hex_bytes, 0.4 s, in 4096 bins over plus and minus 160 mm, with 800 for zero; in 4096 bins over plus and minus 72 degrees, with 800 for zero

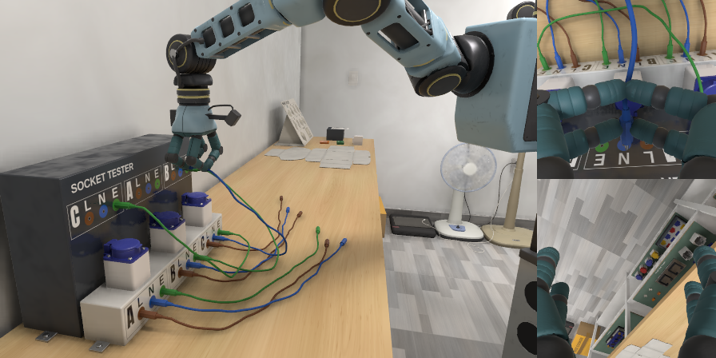R 699 57 1147, 0 100 0, -96 0 -27, 112, tips 19 -66 131, 19 66 131, -19 66 131, -19 -66 131. L -137 185 725, 0 100 1, -35 1 -94, 0, tips 19 5 108, 19 -7 108, -19 -10 107, -19 11 107. Base. Camera 416, 0 26 97, 100 0 0

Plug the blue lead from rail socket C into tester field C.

8038057FE8008008000008008008008008008008008008008008008007B096C7C28007FC7C4FFF800800800800800800800800800800800800800800800
